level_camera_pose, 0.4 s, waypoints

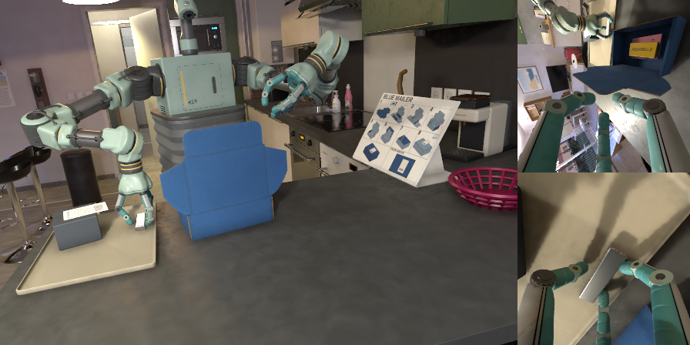R -391 431 1007, 0 100 0, 96 0 27, 53, tips 0 -34 147, 30 18 147, -30 17 147. L 27 130 981, -75 58 -33, 27 71 65, 29, tips 0 23 147, 20 -11 146, -19 -11 146. Base. Camera 451, -3 30 95, 100 9 0
R402608502500600500596500527053t500500500i500500500m500500500 L507533495425558467527571565029t500500500i500500500m500500500 B500500500

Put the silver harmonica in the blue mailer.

R402608502500600500596500527036t500509500i492495500m508495500 L507533495425558467527571565030i501499500
